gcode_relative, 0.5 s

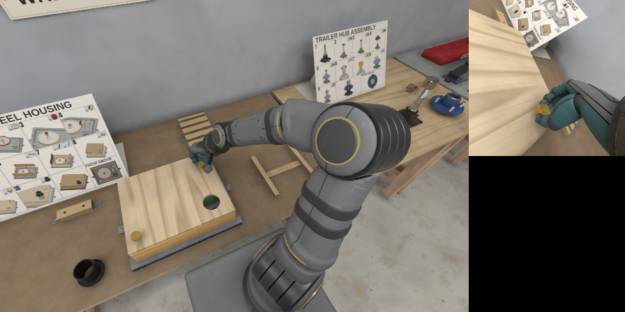R 449 41 904, -1 0 -100, 88 47 -1, 17, tips 11 25 104, 19 54 106, 3 54 105. Base. Camera 9 127 1484, 57 -26 -78, -41 -91 0

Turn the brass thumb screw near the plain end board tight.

G91 G1 X0.8 Y0.3 Z0.6 A0.1 B-0.1 C-1.7 S1.9
M100 (thumb) 0.5 -2.9 1.0
M100 (index) 0.1 1.0 0.8
M100 (middle) 0.7 1.5 1.0
